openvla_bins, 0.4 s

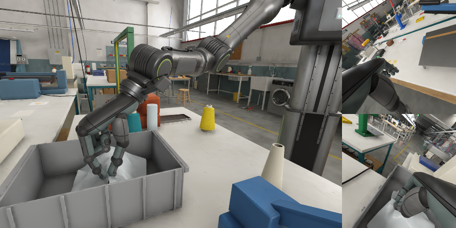R -134 117 366, 2 98 18, -91 10 -41, 0, tips 18 46 147, 20 63 148, 8 54 75, -12 51 66, -26 50 60. L 699 79 59, -3 96 28, 37 -25 90, 114, tips 18 13 147, 25 -124 148, 5 -124 149, -15 -125 145, -33 -123 122. Camera 303, 3 -96 -28

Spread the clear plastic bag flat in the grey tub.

131 150 125 126 118 124 0 128 128 128 128 128 128 128 128 128 128 128 128 128 128 128 128 128 128 128 128 128 255 128 128 128 128 128 128 128 128 128 128 128 128 128 128 128
